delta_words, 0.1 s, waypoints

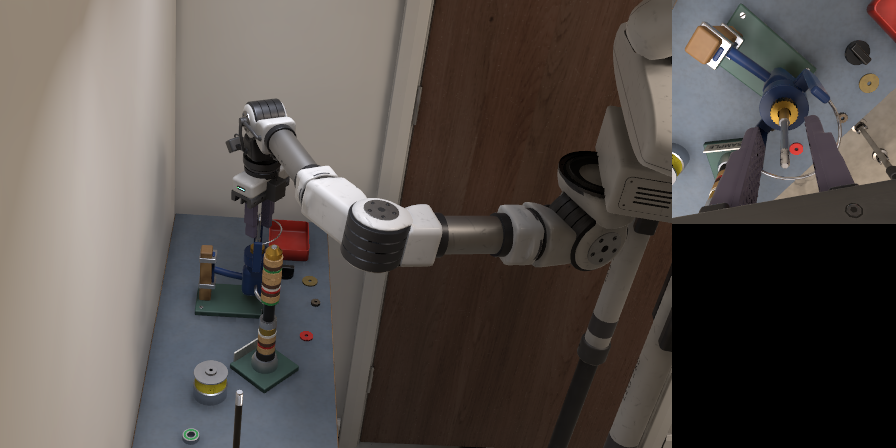R -40 1000 1435, 1 100 0, 58 0 81, 34. Camera 1189, 6 56 82, 99 -10 0

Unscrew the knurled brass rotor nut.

R right 1 down 16 away 1 tipaway 0
